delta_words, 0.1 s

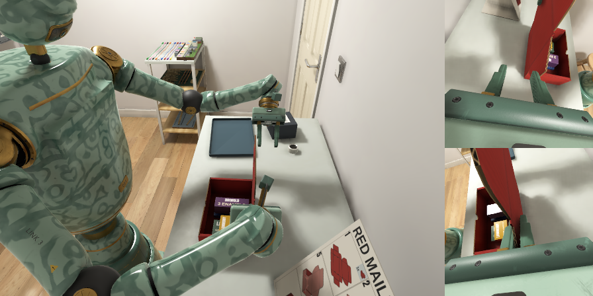R 68 547 465, 7 62 78, 100 0 -10, 7. L 139 530 731, -8 61 -79, -99 0 11, 44. Base. Camera 1552, -2 60 80, 100 3 0

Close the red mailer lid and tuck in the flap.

R right 0 tipaway 0 close 6 L left 2 down 21 near 19 tipaway 0 open 3 B500500500
